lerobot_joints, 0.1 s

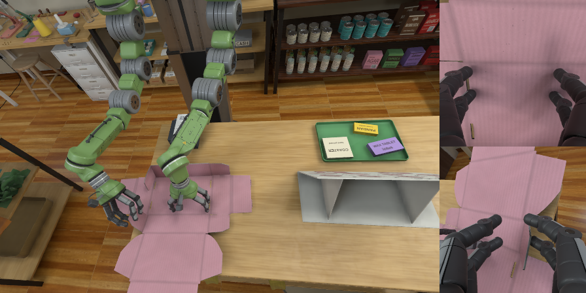R joints 7 25 43 39 62 -90 99, 751 -132 92, 53 51 -68, 33 -86 -39, 29, tips 18 -22 147, 18 23 147, -18 31 147, -18 -23 147. L joints -15 35 42 22 33 -107 140, 683 48 19, 18 -2 -98, 1 -100 2, 110, tips 19 63 147, 18 -63 147, -18 -63 146, -18 64 147. Torso joints 647. Base. Camera 956 289 829, -54 -15 -83, -5 99 -14
{"right_j1.pos": 6.6, "right_j2.pos": 25.1, "right_j3.pos": 42.8, "right_j4.pos": 38.6, "right_j5.pos": 62.4, "right_j6.pos": -90.0, "right_j7.pos": 98.9, "right_grip.pos": 23, "right_thumb_x.pos": 18.2, "right_thumb_y.pos": -22.0, "right_thumb_z.pos": 146.8, "right_index_x.pos": 18.4, "right_index_y.pos": 22.9, "right_index_z.pos": 146.6, "right_middle_x.pos": -18.4, "right_middle_y.pos": 31.4, "right_middle_z.pos": 147.1, "right_ring_x.pos": -18.4, "right_ring_y.pos": -23.1, "right_ring_z.pos": 146.6, "left_j1.pos": -14.6, "left_j2.pos": 35.5, "left_j3.pos": 41.9, "left_j4.pos": 21.5, "left_j5.pos": 32.5, "left_j6.pos": -107.4, "left_j7.pos": 139.6, "left_grip.pos": 87, "left_thumb_x.pos": 18.7, "left_thumb_y.pos": 63.2, "left_thumb_z.pos": 146.6, "left_index_x.pos": 18.4, "left_index_y.pos": -62.8, "left_index_z.pos": 146.9, "left_middle_x.pos": -18.4, "left_middle_y.pos": -62.7, "left_middle_z.pos": 146.5, "left_ring_x.pos": -18.4, "left_ring_y.pos": 63.8, "left_ring_z.pos": 146.6, "t1.pos": 647.0, "forward.pos": 0.0, "left.pos": 0.0, "turn_left.pos": 0.0}

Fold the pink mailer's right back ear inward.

{"right_j1.pos": 3.5, "right_j2.pos": 25.2, "right_j3.pos": 43.0, "right_j4.pos": 38.5, "right_j5.pos": 60.3, "right_j6.pos": -88.2, "right_j7.pos": 100.8, "right_grip.pos": 10, "right_thumb_x.pos": 18.2, "right_thumb_y.pos": -12.0, "right_thumb_z.pos": 142.8, "right_index_x.pos": 18.4, "right_index_y.pos": 8.9, "right_index_z.pos": 141.6, "right_middle_x.pos": -18.4, "right_middle_y.pos": 12.4, "right_middle_z.pos": 142.1, "right_ring_x.pos": -18.4, "right_ring_y.pos": -9.1, "right_ring_z.pos": 141.6, "left_j1.pos": -16.0, "left_j2.pos": 35.5, "left_j3.pos": 39.1, "left_j4.pos": 21.5, "left_j5.pos": 28.4, "left_j6.pos": -105.7, "left_j7.pos": 139.0, "left_grip.pos": 87, "left_thumb_x.pos": 18.8, "left_thumb_y.pos": 63.3, "left_thumb_z.pos": 146.6, "left_index_x.pos": 18.4, "left_index_y.pos": -62.4, "left_index_z.pos": 146.6, "left_middle_x.pos": -18.4, "left_middle_y.pos": -59.9, "left_middle_z.pos": 148.0, "left_ring_x.pos": -18.4, "left_ring_y.pos": 52.2, "left_ring_z.pos": 149.6, "t1.pos": 645.8, "forward.pos": 0.0, "left.pos": 0.0, "turn_left.pos": 0.0}
